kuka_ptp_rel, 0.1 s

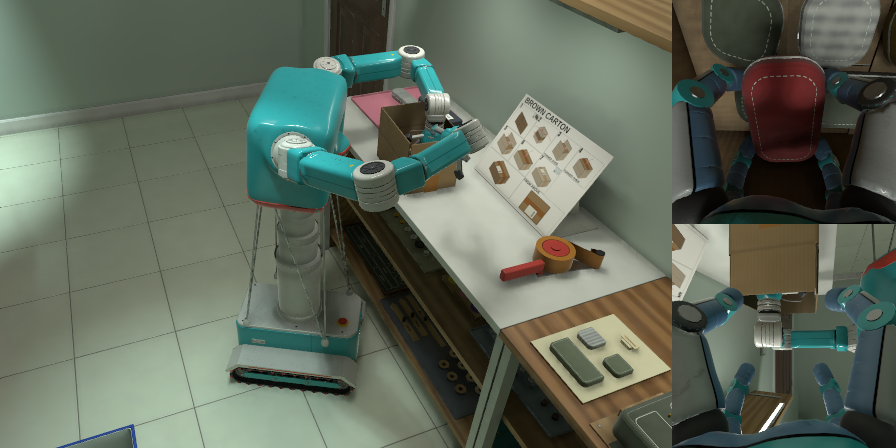R joints 96 69 -73 94 -28 67 72, 452 -122 281, -18 79 -58, -78 24 57, 85, tips 0 -49 123, 49 0 123, 0 49 123, -49 0 123. L joints 85 50 -74 110 91 -86 57, 428 150 56, 0 0 -100, -94 33 0, 75, tips 0 46 123, 45 0 123, 0 -43 123, -47 0 123. Torso joints 350. Base. Camera 313 -1585 1112, -9 78 -61, 99 13 2

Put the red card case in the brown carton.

R: GRIP(86.3)
L: PTP_REL {A1 -0.16, A2 -0.06, A3 -0.10, A4 -0.05, A5 -0.19, A6 0.13, A7 -0.03}
L: GRIP(60.4)
L: SET_index({index_x 1.1, index_y 0.0, index_z -0.1})
